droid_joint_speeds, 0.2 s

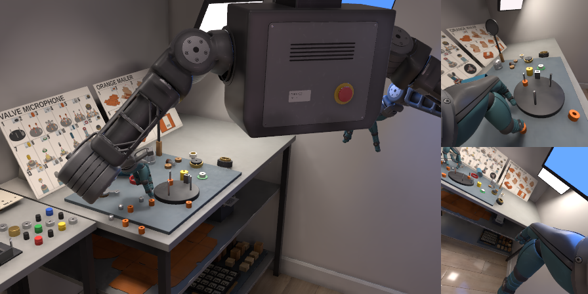R joints -50 46 37 127 74 -56 -30, 330 -418 168, 0 1 -100, 86 50 1, 96, tips 15 -12 123, 21 106 124, 4 106 125, -13 107 122. L joints -27 45 -2 114 58 -41 4, 381 290 55, -6 -34 -94, -98 20 0, 21, tips 15 -22 124, 15 -72 125, 7 -43 74, -10 -40 66. Torso joints 503. Base. Camera -975 498 738, 89 -28 -37, -29 -96 3

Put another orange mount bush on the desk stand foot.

[0.00, 0.00, 0.01, 0.00, 0.00, 0.00, -0.01, 0.00, 0.000, 0.000, 0.000, 0.000, 0.000, 0.000, 0.000, 0.000, 0.000, 0.000, 0.000, 0.000, -0.28, 0.18, 0.15, 0.03, 0.37, 0.12, -0.33, 0.78, 0.000, 0.000, 0.000, 0.000, 0.000, 0.000, 0.000, 0.000, 0.000, 0.000, 0.000, 0.000, 0.000, 0.000, 0.000, 0.00]
